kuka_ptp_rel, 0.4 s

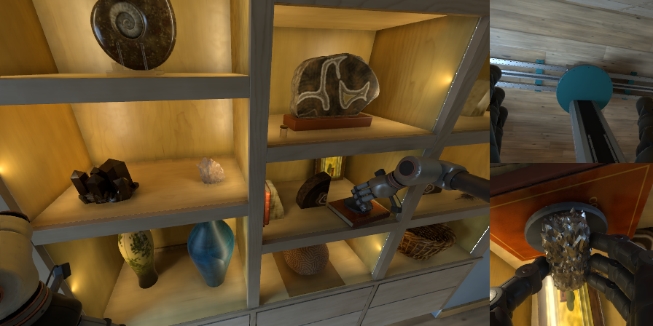R joints 93 80 -100 70 -78 50 82, 631 -646 1010, 57 2 -82, 8 99 8, 37, tips 0 -29 145, 23 24 146, 0 26 146, -23 23 146. L joints 103 57 -101 128 -85 80 -19, 385 212 1015, 5 -9 -99, 1 -100 9, 126, tips 0 76 145, 23 -74 147, 0 -74 147, -23 -74 147. Torso joints 707. Base. Camera 139 -26 1469, 87 -24 -43, -27 -96 0

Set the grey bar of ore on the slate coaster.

R: PTP_REL {A1 -1.68, A2 -1.86, A3 -0.18, A4 -2.77, A5 1.13, A6 -1.66, A7 -1.12}
R: GRIP(0.3)
R: SET_index({index_x 0.0, index_y -2.9, index_z -1.2})
R: SET_middle({middle_x 0.0, middle_y -1.3, middle_z -0.6})
R: SET_ring({ring_x 0.0, ring_y -1.6, ring_z -0.4})
L: PTP_REL {A1 -0.03, A2 -0.37, A3 -0.02, A4 -0.28, A5 0.04, A6 0.02, A7 0.08}
